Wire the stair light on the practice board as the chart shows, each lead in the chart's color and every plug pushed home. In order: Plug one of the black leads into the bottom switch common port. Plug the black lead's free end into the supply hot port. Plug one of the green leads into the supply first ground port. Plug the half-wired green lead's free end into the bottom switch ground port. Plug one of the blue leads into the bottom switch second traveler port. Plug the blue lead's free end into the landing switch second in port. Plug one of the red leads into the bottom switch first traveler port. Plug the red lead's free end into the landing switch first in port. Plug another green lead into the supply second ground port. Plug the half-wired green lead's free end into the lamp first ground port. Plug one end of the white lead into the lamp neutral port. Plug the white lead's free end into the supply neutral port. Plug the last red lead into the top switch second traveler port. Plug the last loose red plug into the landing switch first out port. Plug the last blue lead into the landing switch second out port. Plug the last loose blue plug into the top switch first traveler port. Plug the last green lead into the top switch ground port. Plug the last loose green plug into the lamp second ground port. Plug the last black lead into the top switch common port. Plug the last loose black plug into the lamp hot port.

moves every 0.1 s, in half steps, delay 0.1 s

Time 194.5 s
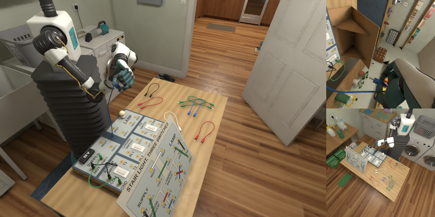C542 R456620411458534416589499455001t519535606i519556607m507545562r490543556l478542550e409663460

R507526440505518496500t500510495i502491495l500500501
R510530432505518496500
R509532426503518495500t500512494i502489493
R506536424503520495500t501514493i502487492
R506542424505520496500t502516492i502485491
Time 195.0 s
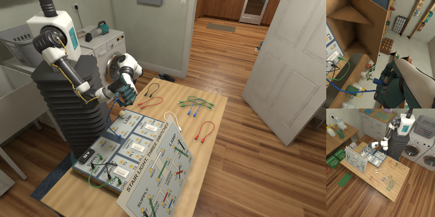C542 R458629393445539426580499440001t518535606i520556607m507545562r490543556l478542551e407659441

R505550429505520496500t503517490i501484489
R505556433503518495500t503519489i503482488
R505564440503516495500i504483488
R506568446503514495500
R506572453502514497500
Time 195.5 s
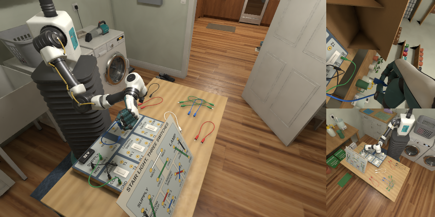C542 R460645374434543439567499426000t519535606i519556607m507545562r490543556l478542551e405654429

R507574461502512497500
R509576470502508497500
R511576474501506498500
R511568481501504498500
R511560488501502498500
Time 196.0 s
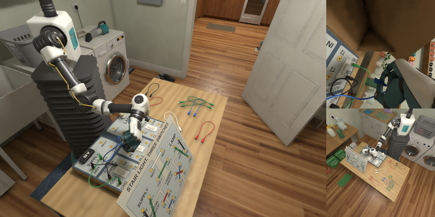C542 R462666363428546448559500419000t519535606i519556607m507545562r490543556l478542551e407653430

R510552492
R509542494
R507532497t502516491i504484489
R507524500t501512494i503487492l501500499
R504516501500500500500t501508497i502491495
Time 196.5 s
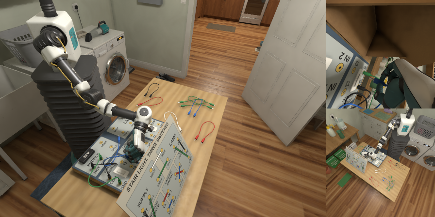C542 R466680361428547449558500419000t519535606i519556607m507545562r490543556l478542551e412651434

R503508499
hold
Rt500509496
hold
hold
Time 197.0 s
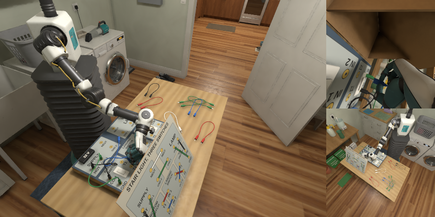C542 R467683360428547449558500418001t519535607i519556608m507545562r490543556l478542550e414650435

hold
R495514504495500494500
R494532505488502489500
R494534505491502492500
R498518503
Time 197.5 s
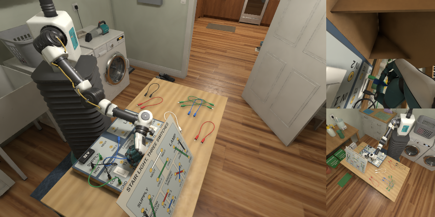C542 R466687361429547447557495418001t518535607i519556608m507545562r490543556l478542550e413651436

R497506501498500499500
hold
hold
hold
hold
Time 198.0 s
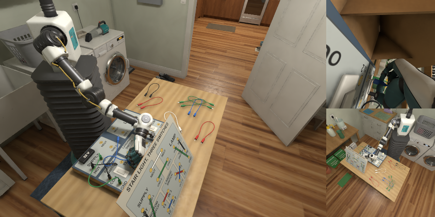C542 R466690361430547447557492418001t518535607i519556608m507545562r490543556l478542550e414651437

hold
hold
hold
hold
R497496501t502508496i501492495l500500501
R497500501t502507496
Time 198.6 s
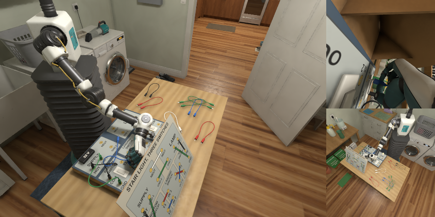C542 R466690361430547447557492418001t518535607i519556608m507545562r490543556l478542550e414651437

R496502502i501493496
R498502503t501507497
R498502503
hold
hold
